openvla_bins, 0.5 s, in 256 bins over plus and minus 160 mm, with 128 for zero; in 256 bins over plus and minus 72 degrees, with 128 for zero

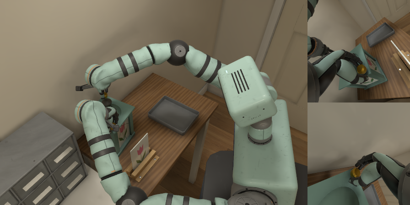R -204 -34 1126, 0 70 72, -3 -72 70, 34, tips 13 16 105, 20 63 105, 5 63 105. L -155 87 1010, 0 69 72, -24 70 -67, 34, tips 12 -16 105, 21 -63 105, 6 -63 105. Base. Camera 990, 0 -69 -72

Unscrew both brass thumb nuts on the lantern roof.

128 128 127 128 139 140 109 128 128 128 128 128 128 128 128 128 128 127 128 128 140 140 108 128 128 128 128 128 128 128 128 128 128 128 128
